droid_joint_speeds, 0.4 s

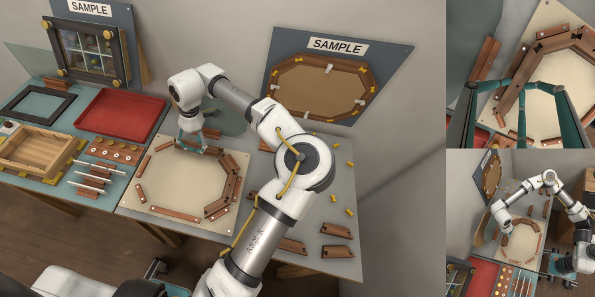R joints 136 25 -116 87 -61 82 54, 594 -32 901, 0 0 -100, -100 0 0, 20, tips 0 -29 199, 7 8 196, -7 8 196. Torso joints 170. Base. Camera 186 -238 1583, 53 13 -84, 25 -97 1

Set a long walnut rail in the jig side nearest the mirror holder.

[-0.05, 0.01, -0.02, 0.03, -0.05, -0.06, 0.02, 0.97, 0.000, 0.000, 0.000, 0.000, 0.000, 0.000, 0.000, 0.000, 0.000, 0.000, 0.000, 0.000, 0.000]
